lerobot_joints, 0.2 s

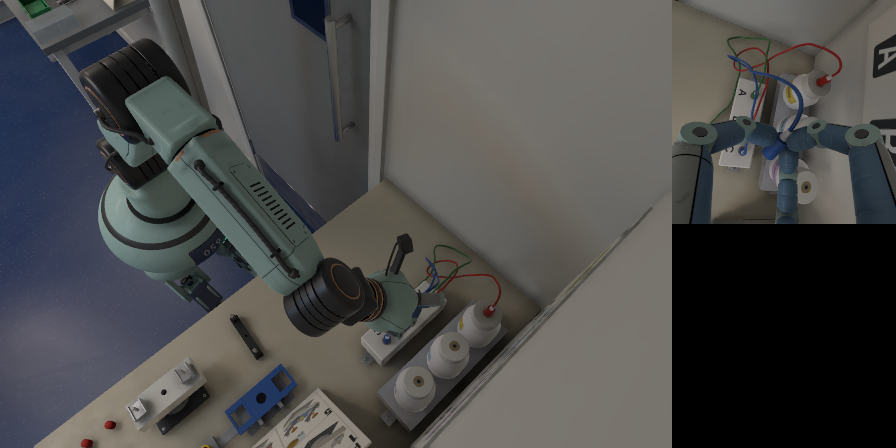R joints 12 24 84 45 57 -5, 605 15 232, 34 51 -79, 85 -52 3, 8, tips 0 -16 132, 9 6 130, -5 8 131. Torso joints 269. Base. Camera 656 -250 922, -31 40 -86, 84 54 -5
{"j1.pos": 12.5, "j2.pos": 24.3, "j3.pos": 84.0, "j4.pos": 45.3, "j5.pos": 57.3, "j6.pos": -4.8, "grip.pos": 6, "thumb_x.pos": 0.0, "thumb_y.pos": -15.8, "thumb_z.pos": 132.1, "index_x.pos": 8.7, "index_y.pos": 6.3, "index_z.pos": 129.5, "middle_x.pos": -5.0, "middle_y.pos": 7.7, "middle_z.pos": 130.5, "t1.pos": 269.2, "forward.pos": 0.0, "left.pos": 0.0, "turn_left.pos": 0.0}

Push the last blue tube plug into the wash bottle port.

{"j1.pos": 13.8, "j2.pos": 33.1, "j3.pos": 76.1, "j4.pos": 58.0, "j5.pos": 58.1, "j6.pos": -18.5, "grip.pos": 0, "thumb_x.pos": 0.0, "thumb_y.pos": -5.9, "thumb_z.pos": 126.1, "index_x.pos": 0.8, "index_y.pos": 0.6, "index_z.pos": 122.6, "middle_x.pos": 3.5, "middle_y.pos": -2.1, "middle_z.pos": 121.7, "t1.pos": 269.2, "forward.pos": 0.0, "left.pos": 0.0, "turn_left.pos": 0.0}
